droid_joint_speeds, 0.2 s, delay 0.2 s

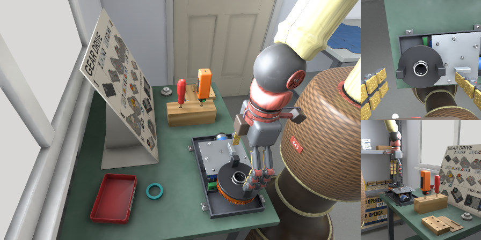R joints -13 8 36 110 0 25 18, 457 102 152, 1 0 -100, -7 -100 0, 126. Torso joints 258. Base. Camera 685 394 617, -15 -71 -69, -98 19 2

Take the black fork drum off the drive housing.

[0.00, -0.01, 0.00, 0.01, 0.00, 0.00, 0.00, 0.04, 0.000, 0.000, 0.000, 0.00]
